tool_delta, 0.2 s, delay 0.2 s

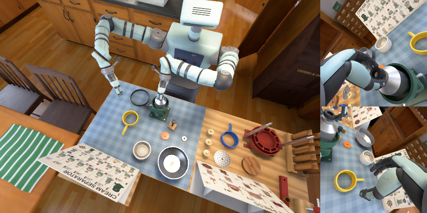R -218 689 468, 0 100 0, 43 0 -90, 48, tips 13 9 104, 20 70 105, 5 70 105. L 26 735 464, 0 100 0, 18 0 98, 32, tips 13 -17 105, 20 -61 105, 5 -62 105. Base. Camera 970, 3 88 47, 100 -3 0

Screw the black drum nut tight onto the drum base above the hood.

R500501500500500500499t500500500i500501500m500500500 L499500501500500535479t500490498i500506499m500505499 B500500500
